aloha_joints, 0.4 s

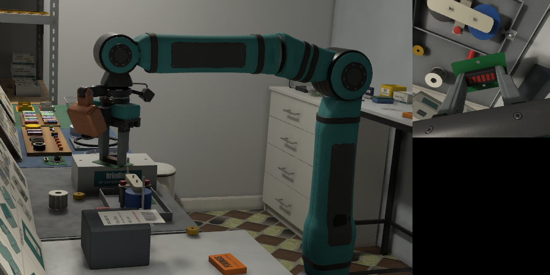R joints -8 -4 96 0 88 -33, 606 74 139, 0 0 -100, -66 75 0, 43. Base. Camera 708 1407 465, -22 -95 -20, -98 21 6
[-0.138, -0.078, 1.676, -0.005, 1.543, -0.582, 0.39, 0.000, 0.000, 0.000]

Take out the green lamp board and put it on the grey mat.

[-0.200, -0.006, 1.724, -0.004, 1.426, 0.077, 0.30, 0.000, 0.000, 0.000]
